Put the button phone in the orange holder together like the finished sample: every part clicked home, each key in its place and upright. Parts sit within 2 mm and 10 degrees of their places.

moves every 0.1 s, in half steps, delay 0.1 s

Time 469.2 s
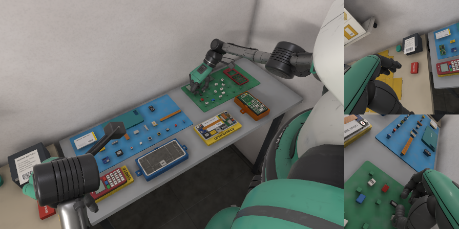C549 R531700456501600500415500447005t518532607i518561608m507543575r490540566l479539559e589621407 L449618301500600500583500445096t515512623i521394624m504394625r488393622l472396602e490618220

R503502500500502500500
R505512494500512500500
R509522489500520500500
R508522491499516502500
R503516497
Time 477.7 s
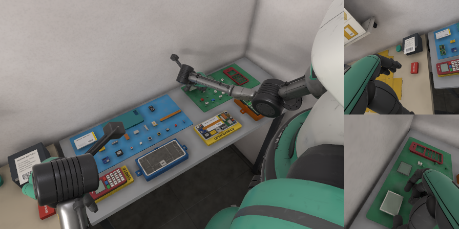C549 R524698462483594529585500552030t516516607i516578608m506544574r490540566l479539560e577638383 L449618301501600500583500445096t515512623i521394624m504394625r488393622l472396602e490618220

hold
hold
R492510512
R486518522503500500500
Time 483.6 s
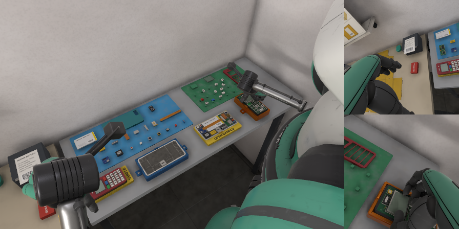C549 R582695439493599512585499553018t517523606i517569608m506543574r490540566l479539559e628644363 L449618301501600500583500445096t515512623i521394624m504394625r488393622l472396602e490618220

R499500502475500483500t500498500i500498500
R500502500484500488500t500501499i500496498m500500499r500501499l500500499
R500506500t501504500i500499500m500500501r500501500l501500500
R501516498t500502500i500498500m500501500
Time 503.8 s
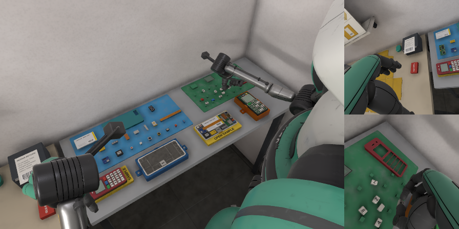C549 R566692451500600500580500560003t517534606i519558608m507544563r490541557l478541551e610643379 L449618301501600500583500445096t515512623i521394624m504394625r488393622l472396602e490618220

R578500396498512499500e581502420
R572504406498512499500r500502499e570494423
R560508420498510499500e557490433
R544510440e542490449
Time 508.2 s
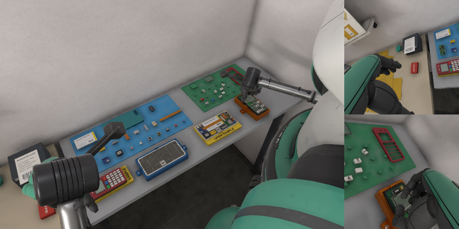C549 R574692441501600500531500595004t518533607i518561608m507543575r490540566l479539559e640634373 L449618301501600500583500445096t515512623i521394624m504394625r488393622l472396602e490618220

R445504572500414503500e516452570
R446506570500416503500e506450572
R453508565500426503500e497452570
R460512555500436503500
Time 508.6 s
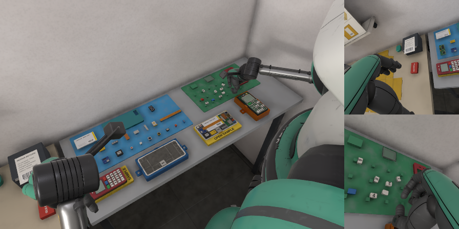C549 R564693454501600500477501597004t518533607i518561608m507543575r490540566l479539559e641627385 L449618301501600500583500445096t515512623i521394624m504394625r488393622l472396602e490618220

R470516543502452501500
R479514530502468501500
R490510515500484503500
hold
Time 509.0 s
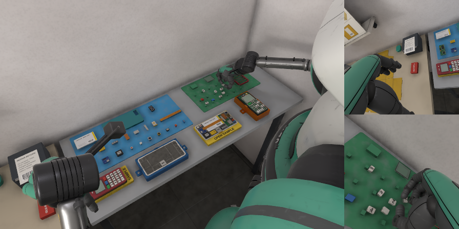C549 R559697462500600500448501585004t518533607i518561608m507543575r490540566l479539559e637620396 L449618301501600500583500445096t515512623i521394624m504394625r488393622l472396602e490618220

hold
hold
R494510495500486500500
R488520492501474498500
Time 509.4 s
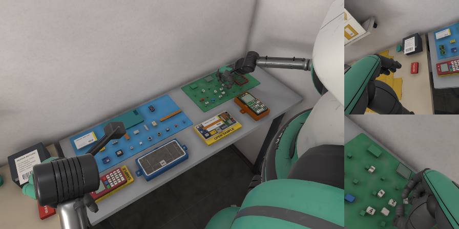C549 R558697462500600500447500585004t518533607i518561608m507543575r490540566l479539559e637620396 L449618301501600500583500445096t515512623i521394624m504394625r488393622l472396602e490618220

R491520495503482500500
R497516497502494501500t500502500i501497500
Rt500504500i501495500
R500502500
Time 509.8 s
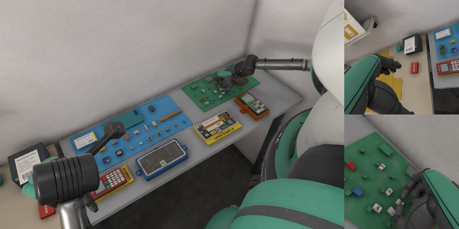C549 R557701461500600501437499578003t518534607i518560608m507543575r490540566l479539559e636620397 L449618301501600500583500445096t515512623i521394624m504394625r488393622l472396602e490618220

Ri500495500
Rt500498499i500499499
Rt500500498i500497498m500500499r500500499
Rt501503497i501496497m500500497r500500497l500500497
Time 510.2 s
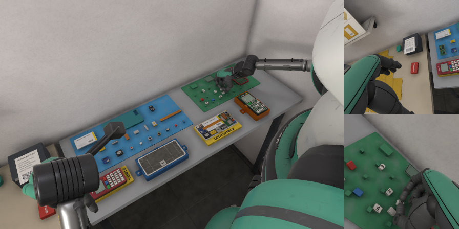C549 R557701461500600501438499578000t518535606i519556607m507543574r490540566l479539559e636620397 L449618301501600500583500445096t515512623i521394624m504394625r488393622l472396602e490618220

Rl501500497
Rt500505498i501495498m500500497r500500497
Rm500500497r500500497l501501497
Rm500500497
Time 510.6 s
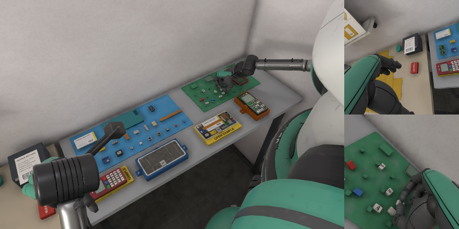C549 R557701461500600501438499578000t518535606i519555608m507543571r490540562l479539556e636620397 L449618301501600500583500445096t515512623i521394624m504394625r488393622l472396602e490618220

Rm500500497r500500497
R500498500m500500497r500500497l500500498
R500488500
R501478498500496500500m500500497r500501497l500500498
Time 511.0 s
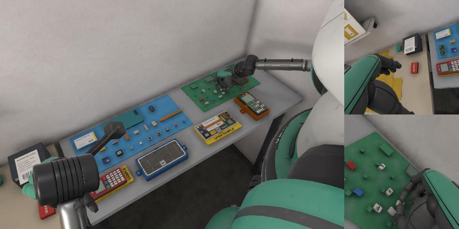C549 R557701461500600501438499578000t517535607i519555608m507544567r490540559l479540553e636620397 L449618301501600500583500445096t515512623i521394624m504394625r488393622l472396602e490618220

R508474491500480500500
R515474483498462499500m500500497l500501499
R517480480498452499500
R520488480498450499500t501506497m500501498r499501499l500501499e504420538
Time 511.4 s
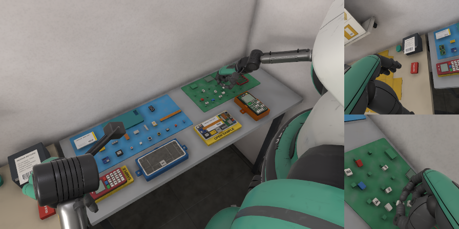C549 R559695459500600501424500565000t517535607i519555608m507544564r490541557l479540552e640611401 L449618301501600500583500445096t515512623i521394624m504394625r488393622l472396602e490618220

R520490483500450500500e503448521
R519490482499448502500e508488499
R520492480499444502500e512520484
R521492479499442502500
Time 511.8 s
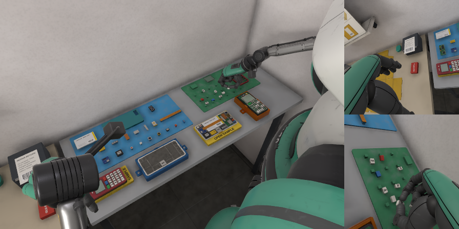C549 R563693455501600501405501532000t517535607i519555608m507545563r490542556l478541551e641600406 L449618301501600500583500445096t515512623i521394624m504394625r488393622l472396602e490618220

R523492477500434500500
R525494471500420500500
R531494468502408501500
R533496465500404500500
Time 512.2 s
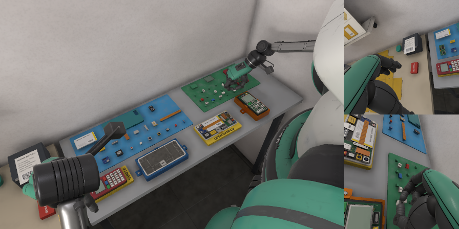C549 R569692449500600501404500471000t517535607i519555608m507545563r490542556l478541551e640608402 L449618301501600500583500445096t515512623i521394624m504394625r488393622l472396602e490618220

R535496467498406499500
R533498468500406497500
R535500467501404498500
R535500467501404498500
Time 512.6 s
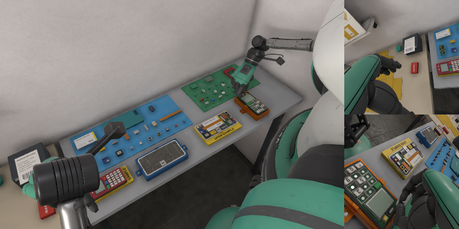C549 R575691442499600501438500421000t517535607i519555608m507545563r490542556l478541551e635610404 L449618301501600500583500445096t515512623i521394624m504394625r488393622l472396602e490618220

R535500467500406497500
R536502468501406496500
R535504469501410496500
R529506473500420497500
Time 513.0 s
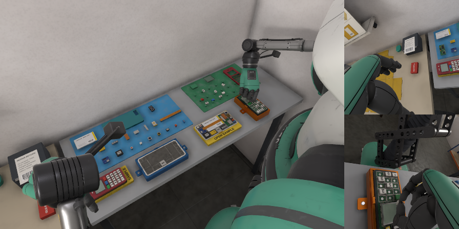C549 R583692434499600501511501401000t517535607i519555608m507545563r490542556l478541551e631609407 L449618301501600500583500445096t515512623i521394624m504394625r488393622l472396602e490618220

R524508479501436498500
R519508485501452498500
R512508489500468497500
hold
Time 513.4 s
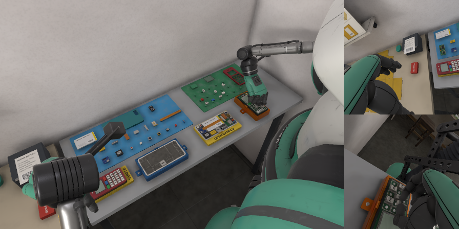C549 R587693431500600501546501411000t517535607i519555608m507545563r490542556l478541551e631608408 L449618301501600500583500445096t515512623i521394624m504394625r488393622l472396602e490618220

hold
hold
R500504500500508500500
R502508501500514500500
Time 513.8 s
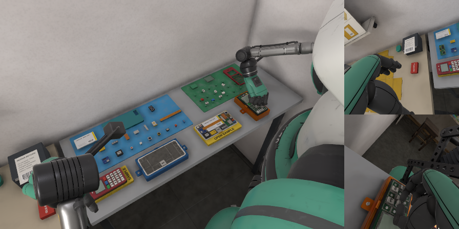C549 R587694430501600501548500412000t517535607i519555608m507545563r490542556l478541551e631609408 L449618301501600500583500445096t515512623i521394624m504394625r488393622l472396602e490618220

R502508501500510500500
R500504500t501504498i500496498r500501500l500501500
Rt500501499i500499499l500501500
R500500500t500499500i500501500r500499500l500499500
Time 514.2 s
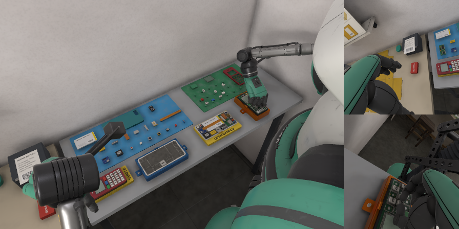C549 R588695431501600500543500409000t518535607i519555608m507545563r490542556l478542551e631610407 L449618301501600500583500445096t515512623i521394624m504394625r488393622l472396602e490618220

Ri500502500r500499500l500499500
Rt500498500
Rt500499500i500503500m500499504r500499502l501499502
Rt500501500m500499506r500499506l501499505
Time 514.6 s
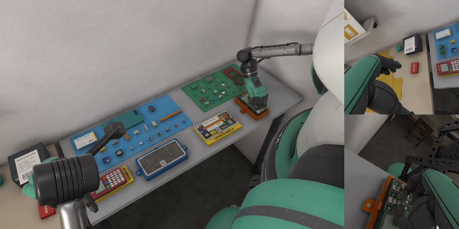C549 R588695431501600501543500410003t518533606i519557608m507544563r490541557l478541551e631610407 L449618301501600500583500445096t515512623i521394624m504394625r488393622l472396602e490618220

R500496500m500500507r500499505l501499505e502490504
R498492499t500503500i500497500m499500508r500500508l501499507
Rt500505500i500495500r500500505
R497498497m500500504
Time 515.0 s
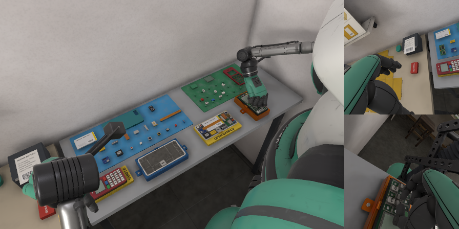C549 R587694430500600501543500410000t518535606i519557608m506543572r490540564l479539558e631608408 L449618301501600500583500445096t515512623i521394624m504394625r488393622l472396602e490618220

R497506497i501495500
R498512499500502500500t500502500
R500516500500510500500t500503500i500497500
R502520501502516501500t500503500i499500500
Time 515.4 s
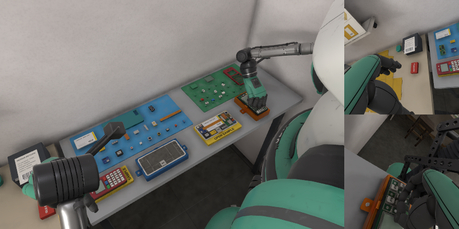C549 R587695430501600501541500409000t518539606i519553608m506544574r490540566l479539560e630609408 L449618301501600500583500445096t515512623i521394624m504394625r488393622l472396602e490618220

R502528501500512500500t500503500
R502532501t500502501
Ri499502502
R500530500i499503503
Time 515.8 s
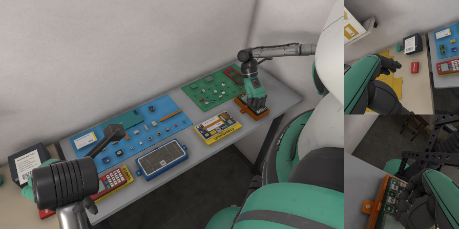C549 R587696430501600501535501406000t517542604i519553605m507544574r490540566l479539560e630610407 L449618300501600501583500445096t515512623i521394624m504394625r488393622l472396602e490618220

Ri499503503
Ri499504503
Ri499504504
R503532497t500496503i499503504
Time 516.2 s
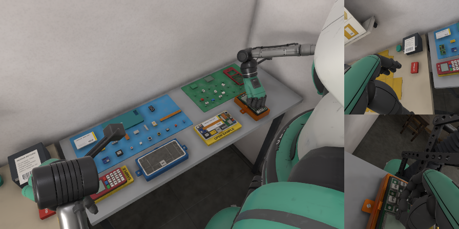C549 R587696431501600501535501406000t517544603i519555604m507544574r490540566l479539560e630610407 L449618300501600500583500445096t515512623i521394624m504394625r488393622l472396602e490618220

R503536497t501498502i500501503m500500498r500500499l500501498
R503536497t501499502i500499503m500500497r500500497l501500497
Rm500500497l501500497
Rm500500497r500500497l501500497
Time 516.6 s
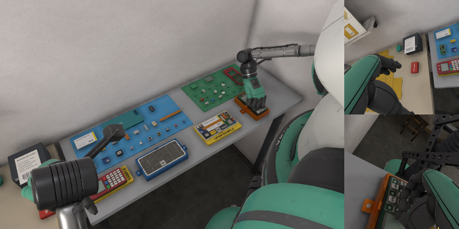C549 R587697430501600501535500406000t518543601i520555602m507544572r490540564l479539557e630611407 L449618300501600501583500445096t515512623i521394624m504394625r488393622l472396602e490618220

Ri499500504m500500497r500500497
Rm500500497r500500497l500500498
R504528498t500500502l500500498
R504504498t500498504i499501505m500500501r500500501l501500500
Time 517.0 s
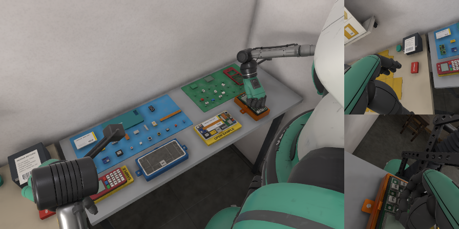C549 R587697430501600501535501406000t517542601i520554602m507544568r490540561l479539555e630611407 L449618300501600500583500445096t515512623i521394624m504394625r488393622l472396602e490618220

R501478498t500492505i498506505m500500502l500500503
R493468496t500489505i498508504m500501504r500500502
R487466494t500491502i499507501m500500502r500500502l500499503
R491480492m500500502r500500502l500500502
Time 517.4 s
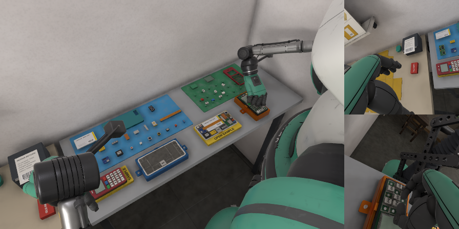C549 R586691430501600501535500406005t517533607i518561607m507544572r490540563l479539558e632607408 L449618301500600500583500445096t515512623i521394624m504394625r488393622l472396602e490618220

Rm499500502r500500502l500500502
Rr500500502
Rm500500502r500500502
hold
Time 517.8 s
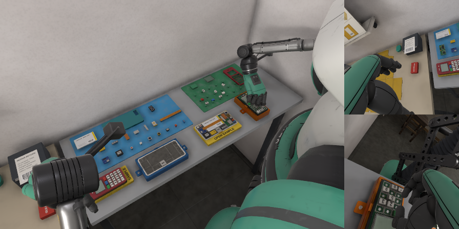C549 R585691429501600501535500406007t517531606i518563607m506544574r490540565l479539559e632606408 L449618301501600500583500445096t515512623i521394624m504394625r488393622l472396602e490618220

hold
R503508503
R508522507t500501500
R509524508502498501500t500505500i500496500
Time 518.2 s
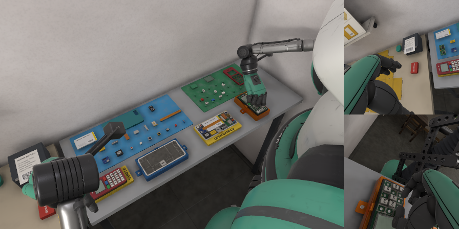C549 R586692430501600501535500406007t517531606i518563607m507544574r490540566l479539560e632607408 L449618301501600500583500445096t515512623i521394624m504394625r488393622l472396602e490618220

hold
R502502501500500500500i500496500
Ri500495500
Rt500501500
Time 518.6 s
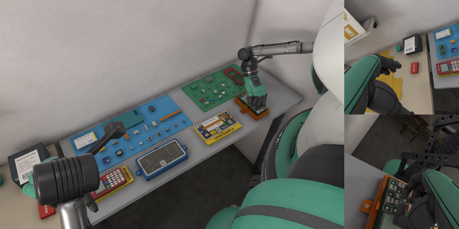C549 R587694431500600501535501406000t517536606i518559608m507544574r490540566l479539560e631608408 L449618301501600500583500445096t515512623i521394624m504394625r488393622l472396602e490618220

Rt500501500i500495500
Rt500502500i500495500
Rt500503500i501495500
hold
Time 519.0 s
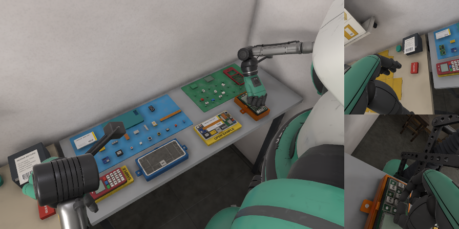C549 R587694430500600501535501406000t517537607i519554608m507544574r490540566l479539560e631608408 L449618301501600500583500445096t515512623i521394624m504394625r488393622l472396602e490618220

Rt500504500
R500504500t500504500
R500510500t500501499i500498499
R500516500500506500500t500502498i500497498m500500497r500501498l500500498
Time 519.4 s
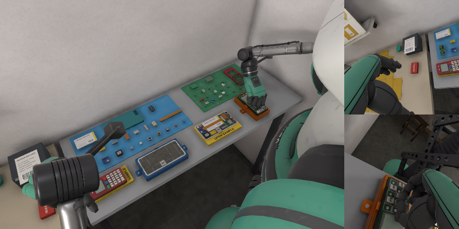C549 R587695431500600501535501406000t517540607i519552608m507544574r490540566l479539560e631609407 L449618301501600500583500445096t515512623i521394624m504394625r488393622l472396602e490618220

R501522498500514500500t501503498i501496498r500500497
R501530498500514500500t501505498i501495498m500500497l501500497
R501536498m500500497r500500497l501501497
R503536500m500500497r500500497
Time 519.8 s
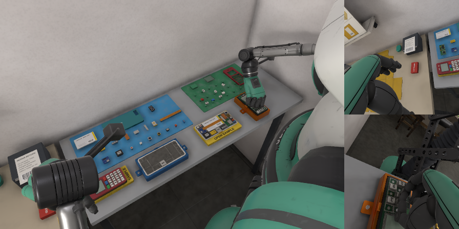C549 R586696430501600501528501404000t517540604i520551605m507544571r490540563l479539556e631610407 L449618300501600501583500445096t515512623i521394624m504394625r488393622l472396602e490618220

R503536500499500502500m500500497r500500497l501501498
Rm500500497r500500497l500500498
Rm500500497l500500498
Rm500500497
R504520498t501504501i500497502m500500499
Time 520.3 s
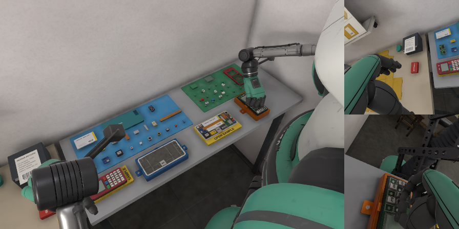C549 R586696430500600501528501404000t517540603i520551604m507544567r491540559l479540554e631610407 L449618300501600501583500445096t515512623i521394624m504394625r488393622l472396602e490618220

R504496498t500501502i499501503m500499504r500500502l500500502
R497484503499512502500t500495502i498508503m500499507r500500504l500499503
R486480507499532502500t500494501i498510501m500499507r500499504
R475482510500554500500m500500502r500500502
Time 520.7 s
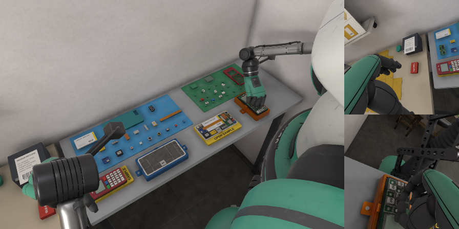C549 R586695431500600501525501403000t517539606i519553607m507543569r491540561l479540555e632609407 L449618301501600500583500445096t515512623i521394624m504394625r488393622l472396602e490618220

R468488512500570500500m500500502r500500502l500500502
R463494515500582500500r500500502
R460498518499588502500
R457498518500590503500m499501501r499500502l500500502e526488491
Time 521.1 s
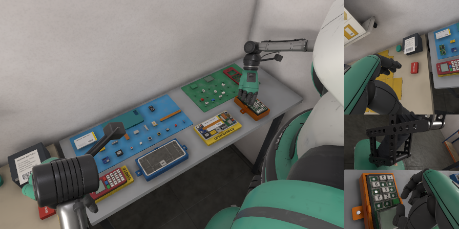C549 R580692433501600501476501403003t517534606i518560607m507543573r491540564l478539557e634608406 L449618301501600500583500445096t515512623i521394624m504394625r488393622l472396602e490618220

R457498518502590501500e531482490
R459498517500590500500r500501501e530484487
R459500517499590502500e532484485
R456502517500590503500e528480490
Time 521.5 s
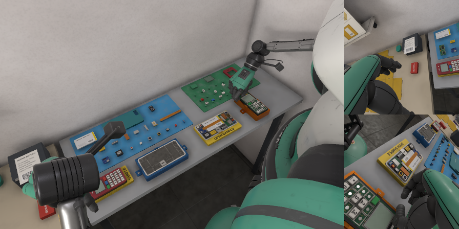C549 R571692438501600500421501439004t517534606i518561607m506544574r490540566l478539559e640606404 L449618301501600500583500445096t515512623i521394624m504394625r488393622l472396602e490618220

R457504518502590501500
R463502515502576501500
R472502507502554501500e497458519
R480504504500542500500e483454528
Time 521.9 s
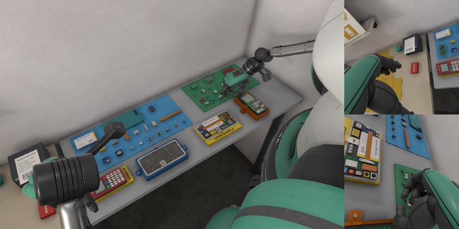C549 R562693442500600500400500498004t517534606i518561607m506544574r490540566l478539559e644600403 L449618301501600500583500445096t515512623i521394624m504394625r488393622l472396602e490618220

R482504505500538500500
R483502507500536500500
R482504505500536500500e498510499
R479502506500538500500e517554472
